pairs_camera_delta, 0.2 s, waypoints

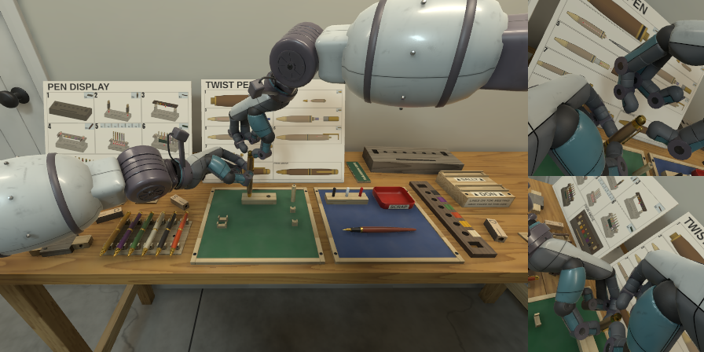R -30 -51 608, 2 85 53, -68 -38 63, 9, tips 24 37 133, 26 79 135, 9 55 93. L -29 -4 638, 90 31 29, 13 45 -88, 0, tips 24 -43 133, 27 -71 136, 9 -55 79. Base. Head 0 32. Camera 421, 0 -85 -53

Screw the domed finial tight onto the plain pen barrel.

R: position x=+0 y=-1 z=+2 rotation rx=-0.5 ry=-16.6 rz=-9.3 grip=-1 thumb thumb_x=+0 thumb_y=+0 thumb_z=+0 index index_x=+0 index_y=+1 index_z=+0 middle middle_x=+0 middle_y=+0 middle_z=+0 | L: position x=+0 y=+1 z=+0 rotation rx=-0.4 ry=+0.0 rz=+0.1 thumb thumb_x=+5 thumb_y=-19 thumb_z=-9 index index_x=+6 index_y=+22 index_z=-17 middle middle_x=+0 middle_y=+0 middle_z=+1 | base forward=+0 left=+0 turn_left=+0.0 | head pan=+0.0 tilt=+0.1
